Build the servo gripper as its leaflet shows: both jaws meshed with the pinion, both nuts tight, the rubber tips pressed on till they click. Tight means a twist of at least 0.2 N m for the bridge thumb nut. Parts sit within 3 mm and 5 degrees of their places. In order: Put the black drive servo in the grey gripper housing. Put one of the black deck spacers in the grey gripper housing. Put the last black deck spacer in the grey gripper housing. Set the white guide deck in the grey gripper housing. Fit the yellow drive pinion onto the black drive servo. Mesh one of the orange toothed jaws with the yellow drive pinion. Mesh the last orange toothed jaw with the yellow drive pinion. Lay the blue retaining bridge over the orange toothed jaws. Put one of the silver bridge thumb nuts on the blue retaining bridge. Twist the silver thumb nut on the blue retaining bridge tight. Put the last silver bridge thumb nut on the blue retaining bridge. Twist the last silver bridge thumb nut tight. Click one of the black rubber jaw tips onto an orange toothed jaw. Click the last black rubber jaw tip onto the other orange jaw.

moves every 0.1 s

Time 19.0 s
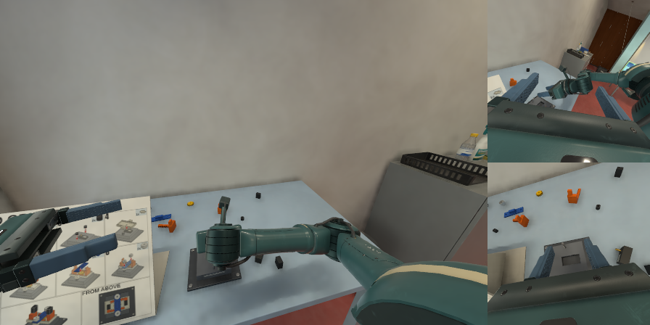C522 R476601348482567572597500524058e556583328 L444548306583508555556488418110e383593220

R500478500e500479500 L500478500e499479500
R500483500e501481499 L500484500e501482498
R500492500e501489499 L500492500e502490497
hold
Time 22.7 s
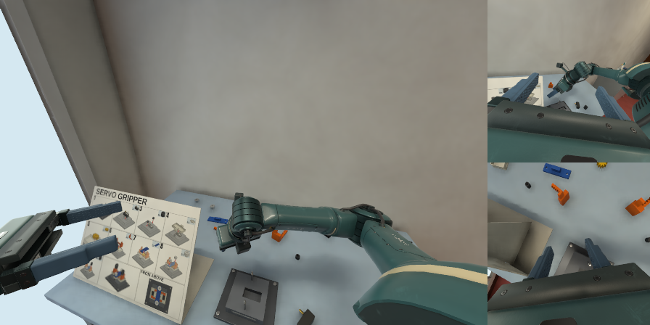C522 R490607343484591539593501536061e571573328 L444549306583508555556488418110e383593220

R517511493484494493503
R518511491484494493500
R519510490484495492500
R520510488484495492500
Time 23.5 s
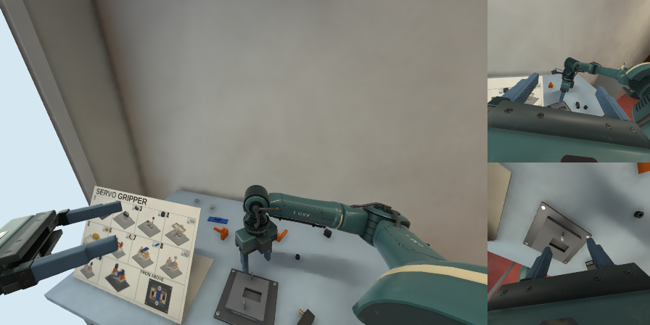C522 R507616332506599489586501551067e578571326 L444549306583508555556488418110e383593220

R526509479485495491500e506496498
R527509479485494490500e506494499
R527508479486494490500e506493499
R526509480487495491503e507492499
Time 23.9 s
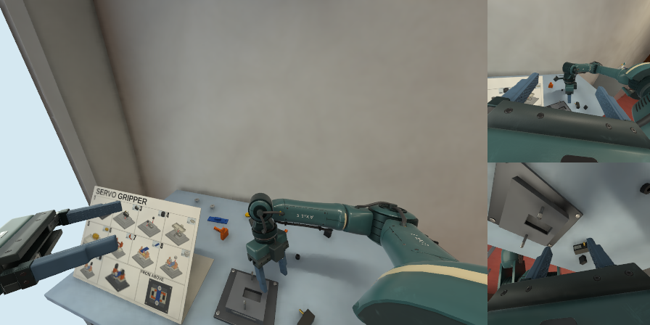C522 R519620323521593469581501559067e581569325 L444549306583508555556488418110e383593220

R524509483489496492500e505495499
R521509485491497492500
R518509487493498494500
R516509489495498496500
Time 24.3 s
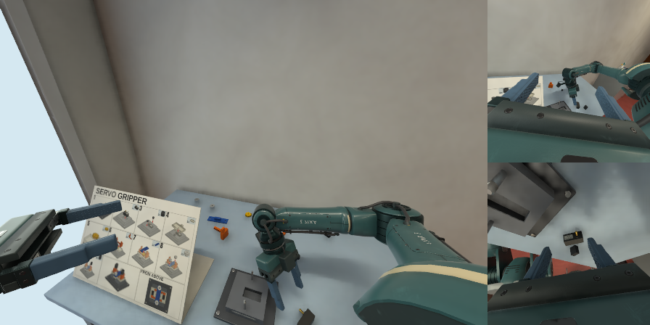C522 R529624316533584457578501562070e583568324 L444548306583508555556488418110e383593220

R513508492496498497500
R508506495
R505504497
R503503498
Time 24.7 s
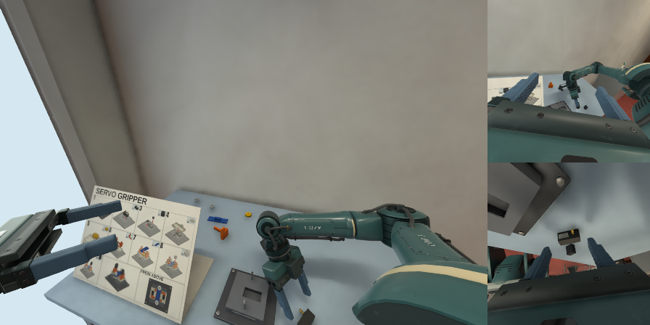C522 R533626314536582455577501564070e585568323 L444548306583508555556488418110e383593220

hold
hold
R500500500
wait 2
R502508498500500499500
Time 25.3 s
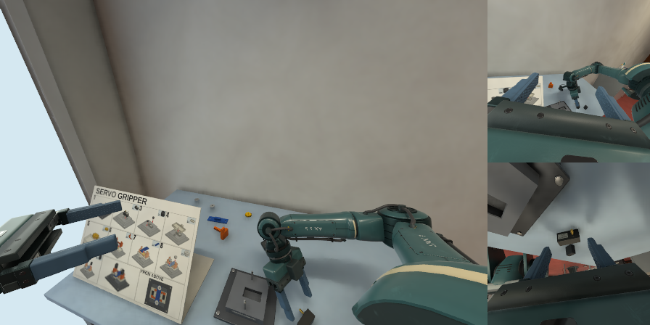C522 R533627313536582455577501564070e586568322 L444548306583508555556488418110e383593220

R504515495500499498500
R504516495
R502515497
R501514499
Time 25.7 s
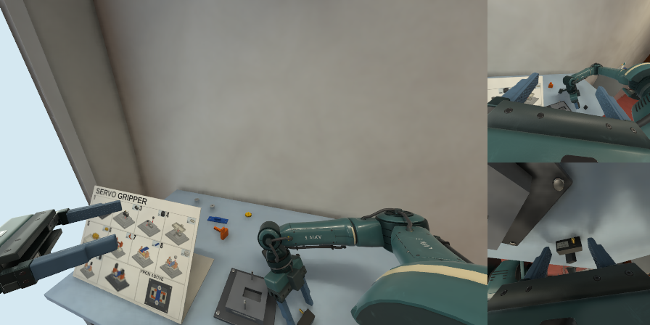C522 R535634312538581455577500564070e585571322 L444548306583508555556488418110e383593220

R501512499
R501507499
hold
hold
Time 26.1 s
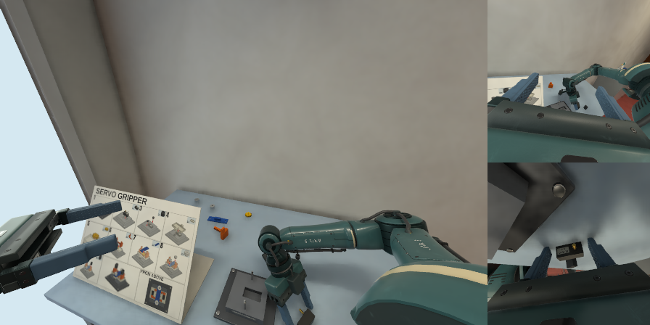C522 R535637311538581455577500564070e585572321 L444548306583508555556488418110e383593220

R500500500500500500460
R500500500500500500460
R500500500500500500460
R500499500500500500460
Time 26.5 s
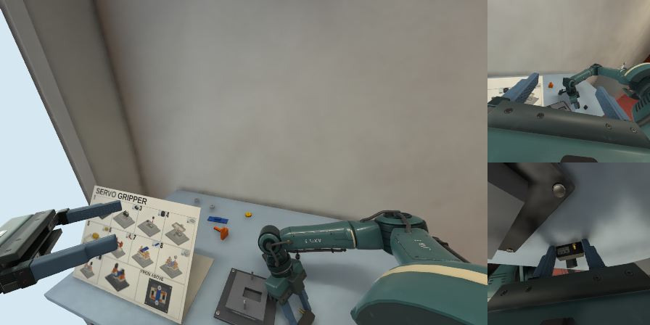C522 R535637311538581455577500564049e585572321 L444548306583508555556488418110e383593220

R500499500500500500490
R500500500500500500490
R499499500500500500490
R499494500
R500488500
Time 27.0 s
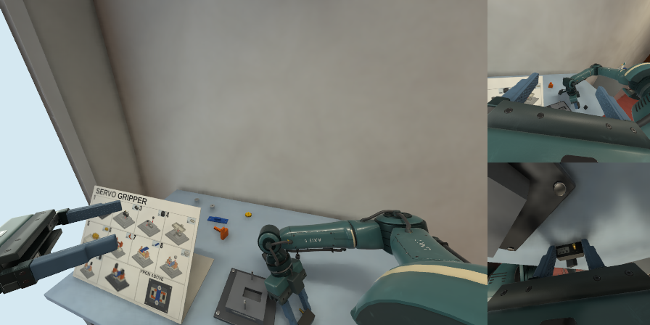C522 R535636311538581455576500564049e585571321 L444548306583508555556488418110e383593220

R500484500
R500482500
R500489500
R500496500
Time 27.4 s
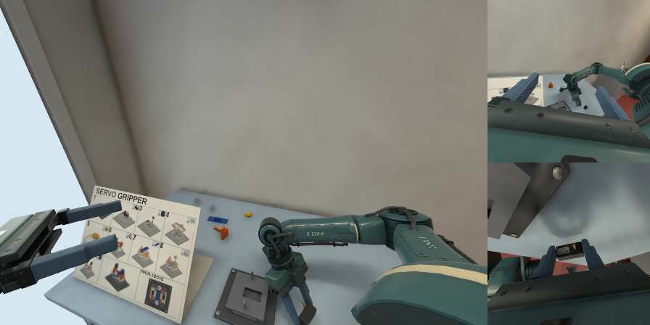C522 R535629311538581456576500564049e586569322 L444548306583508555556488418110e383593220

hold
hold
R496489503502497502500
R491478506504493504500e496489506
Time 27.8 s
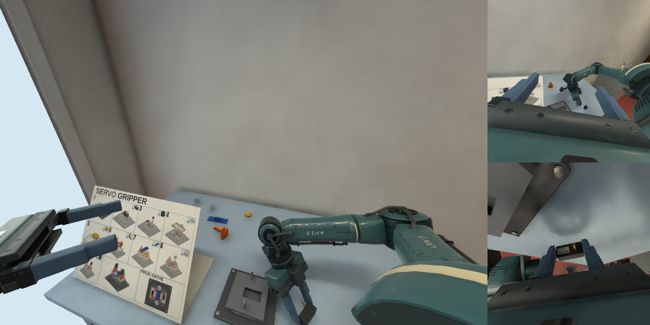C522 R534627312538582457575500566049e586569322 L444548306583508555556488418110e383593220

R489478507506489506500e494485508
R490484507507486507500e496488506
R491490507507485508500
R491493506506485509500
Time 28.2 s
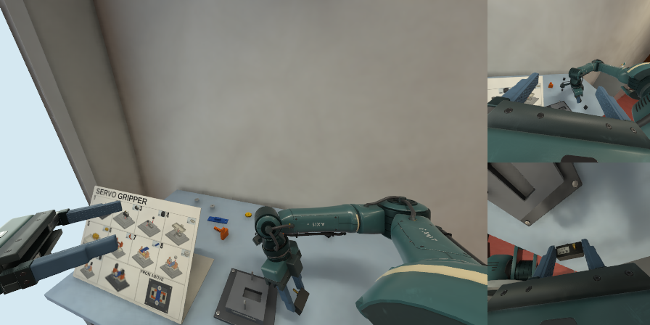C522 R530620315535590473561500579049e585564324 L444549306583508555556488418110e383593220

R492494506506485509500
R492495506506485509500
R492496505505485510500
R492497504504485510500
